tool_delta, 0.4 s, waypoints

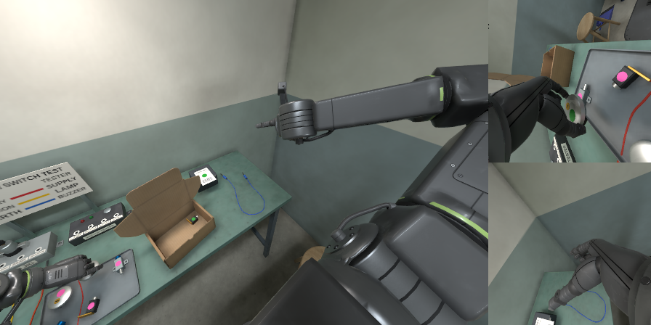R 85 242 472, -56 47 68, 82 29 49, 81, tips 13 -10 103, 18 89 104, 3 90 105, -11 90 102, -24 88 86. L -498 601 181, -18 89 42, -93 -2 -37, 36, tips 13 -5 105, 13 -69 105, 5 -38 53, -8 -35 48, -18 -34 43. Base. Camera 1503, 0 64 77, 100 0 0

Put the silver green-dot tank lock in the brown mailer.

R500501500 L484418445495503488485t502478498i502522496m500500500r500500500l500500500 B500500500
